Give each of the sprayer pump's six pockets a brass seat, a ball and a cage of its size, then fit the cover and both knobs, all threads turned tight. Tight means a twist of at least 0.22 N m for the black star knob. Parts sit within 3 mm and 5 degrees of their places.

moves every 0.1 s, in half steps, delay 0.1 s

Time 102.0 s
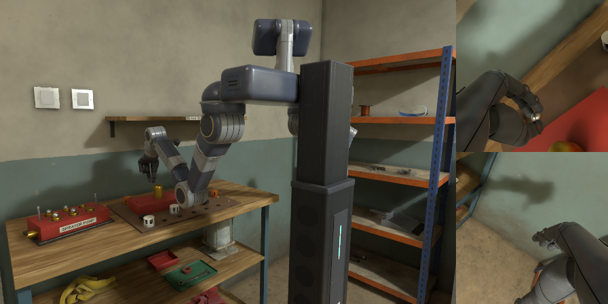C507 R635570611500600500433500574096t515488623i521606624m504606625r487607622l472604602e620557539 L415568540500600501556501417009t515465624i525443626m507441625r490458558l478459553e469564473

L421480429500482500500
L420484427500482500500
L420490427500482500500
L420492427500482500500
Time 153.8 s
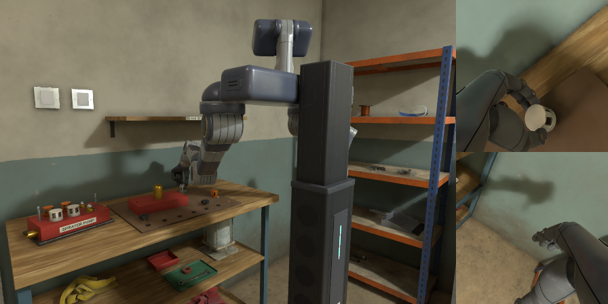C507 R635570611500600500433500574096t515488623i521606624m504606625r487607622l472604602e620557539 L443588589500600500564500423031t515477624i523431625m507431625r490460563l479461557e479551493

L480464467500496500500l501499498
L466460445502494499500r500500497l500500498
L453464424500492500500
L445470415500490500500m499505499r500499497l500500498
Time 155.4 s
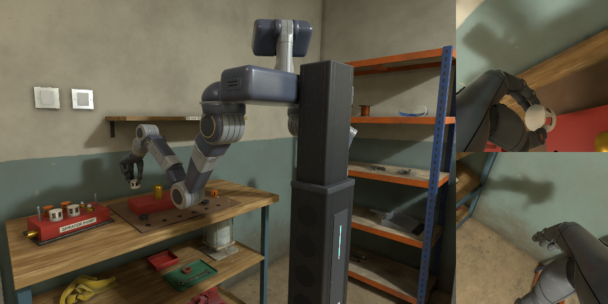C507 R635570611500600500433500574096t515488623i521606624m504606625r487607622l472604602e621557539 L401566525500600500583500444031t515477624i523431625m506431625r490457556l478458551e467564472

L444476413500490500500
L446476412500490500500
L445476415500488500500
L444480413500488500500
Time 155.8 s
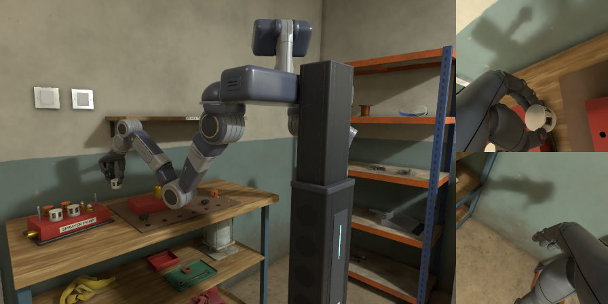C507 R635570611500600500433500574096t515488623i521606624m504606625r487607622l472604602e621557539 L389560506500600500587500451031t515477624i523431625m506431625r490457556l478458551e461563468

L444488413500490500500
L450514421500490500500
L458536435499492503500
L476548458498494501500
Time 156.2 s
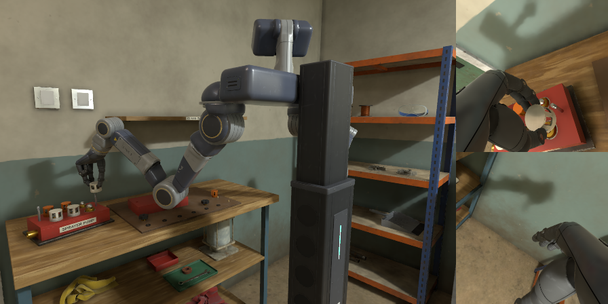C507 R635570611500600500433500574096t515488623i521606624m504606625r487607622l472604602e621557539 L377561489500600500591500458031t515477624i523431625m506431625r490457556l478458551e455561464

L490546480
L497528493
L501508497501500502500
Lt499491498
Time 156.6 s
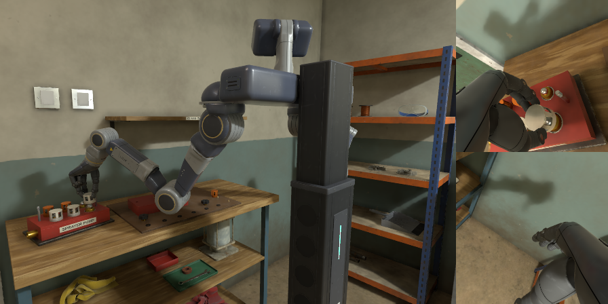C507 R635570611500600500433500574096t515488623i521606624m504606625r487607622l472604602e621557539 L375569485500600499592500460031t515477624i523431625m506431625r490457556l478458551e457564460

hold
L499500498
hold
L497508499496500500500
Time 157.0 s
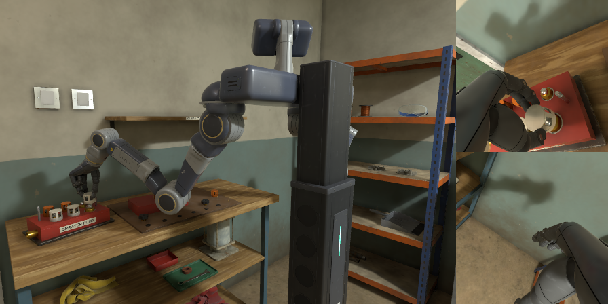C507 R635570611500600500433500574096t515488623i521606624m504606625r487607622l472604602e621557539 L375569485500600500592500460031t514477624i523432625m506431625r490457556l478458551e458564460

L496520502486500502500
L496528502484500504500
L497530499
L499528498498500501500
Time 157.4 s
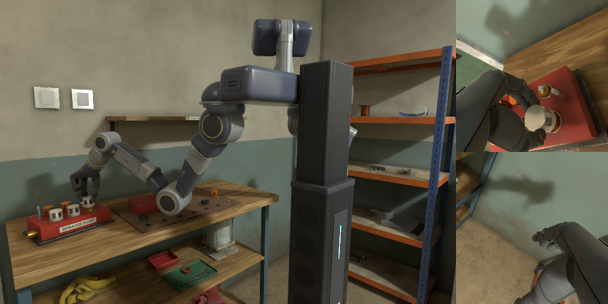C507 R635570611500600500433500574096t515488623i521606624m504606625r487607622l472604602e621557539 L374573485498600492592499460031t514477624i523432625m506431625r490457556l478458551e459565460

L501520497
L501512497
Lt502490498
hold
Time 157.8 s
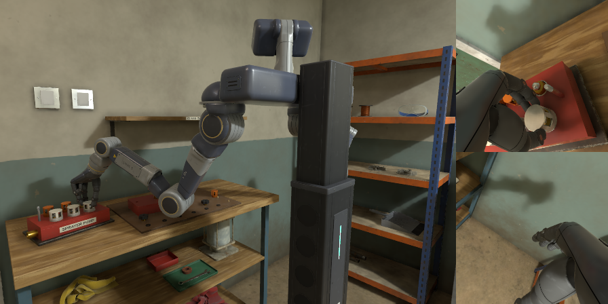C507 R635570611500600500433500574096t515488623i521606624m504606625r487607622l472604602e621557539 L374577485498600491592499460031t514477624i523432625m506431625r490457556l478458551e460566459

hold
L499500498t500495499i500502500m500503499
Lt499500500i500501500m500500501
L499498498t499501500i500499500m500498500
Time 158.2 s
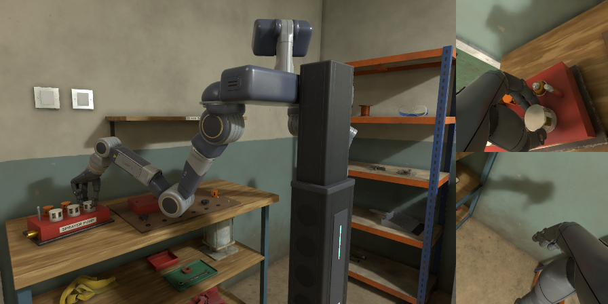C507 R635570611500600500433500574096t515488623i521606624m504606625r487607622l472604602e621557539 L374577486498600491592499460032t514478624i523432625m506431625r490457556l478458551e460566459

L501492497t500502500i500497500m500497500
L507472497t500503500i500496500m500496500
L519452499500504500500t500505500i500494500m500494500r500501502l500501501e494488516
L548448506502510499500t501504500i500494500m500495500r500503503l501503503e505496513
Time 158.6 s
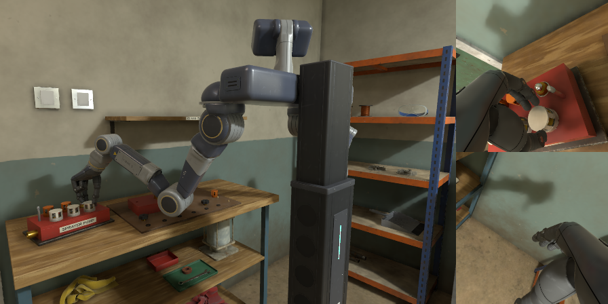C507 R635570611500600500433500574096t515488623i521606624m504606625r487607622l472604602e621557539 L375573485498600491592498460038t514481624i523428625m506427626r490457556l478458551e460566460

L577456509502514499500t501502500r500502506l500501504
L597478509501516497500r500501504l500501503
L605498513501518497500r500500503l501501505
L604508522501520497500r500500502
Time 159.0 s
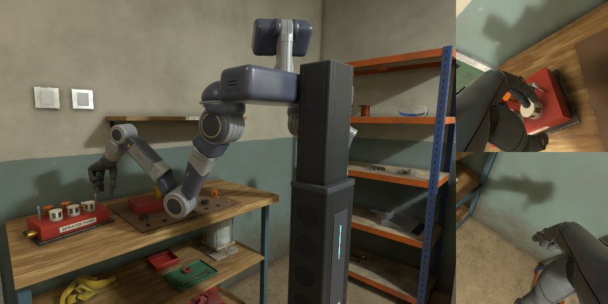C507 R635570611500600500433500574096t515488623i521606624m504606625r487607622l472604602e620557539 L392565488497600492587499450046t515484624i523423625m506423625r490460561l478460555e464568461

L601510529501520497500r500500502l501500504
L597512540503520497500r500500502l500500502
L592514550503520497500r500500502
L587512557501520497500r500500502
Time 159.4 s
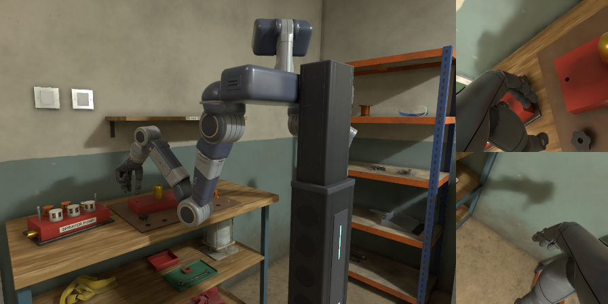C507 R635570611500600500433500574096t515488623i521606624m504606625r487607622l472604602e620557539 L414568496497600494578499438046t515484624i523423625m506423625r490460564l479461559e476574457

L584512561501520497500
L581512566503520497500
L579512569503518497500
L575510571502518499500
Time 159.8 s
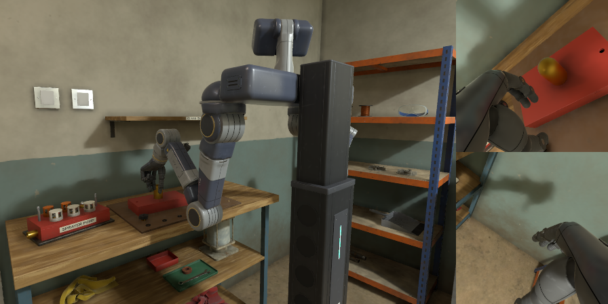C507 R635570611500600500433500574096t515488623i521606624m504606625r487607622l472604602e620557539 L432570510498600495568498427046t515484624i523423625m506423625r490460566l479461559e483576455

L571510572502518499500
L570512575501518497500
L570510575503520497500
L572510574504520498500
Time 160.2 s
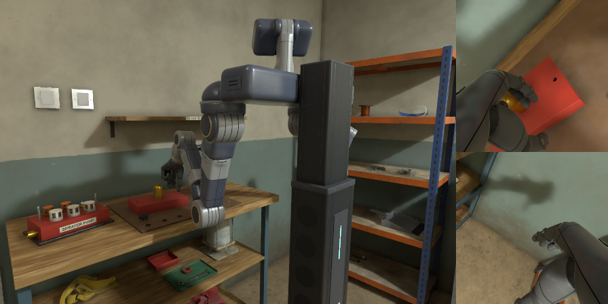C507 R635570611500600500433500574096t515488623i521606624m504606625r487607622l472604602e620557539 L448573527498600496558498418046t515484624i523423625m506423625r490460566l479461559e486576457

L572510574504518498500
L570512575502518499500
L570510575504518498500
L570510575504518498500
